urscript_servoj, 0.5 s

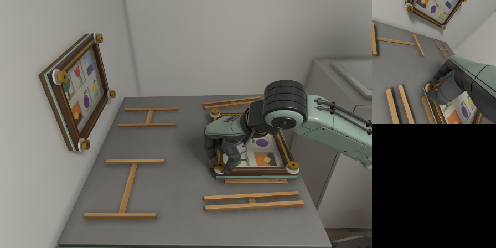R joints -52 19 101 -31 -95 46, 506 392 834, 3 -1 -100, 100 -6 3, 13, tips 19 33 148, 21 76 150, 8 54 83, -14 50 74. Torso joints 583. Base. Camera 186 765 1306, 63 -52 -58, -66 -75 -4
servoj([-0.9126, 0.3275, 1.7586, -0.5477, -1.6500, 0.8004])
rq_move(227)
set_thumb([0.019, 0.033, 0.148])
set_index([0.021, 0.076, 0.150])
set_middle([0.008, 0.054, 0.083])
set_ring([-0.014, 0.050, 0.074])
set_torso([0.583])
set_base([0.000, 0.000, 0.0000])

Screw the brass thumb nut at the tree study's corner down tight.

servoj([-0.9125, 0.3281, 1.7581, -0.5479, -1.6508, 0.8008])
rq_move(250)
set_thumb([0.001, 0.042, 0.148])
set_index([0.038, 0.069, 0.150])
set_middle([0.008, 0.054, 0.082])
set_base([0.000, 0.000, 0.0001])
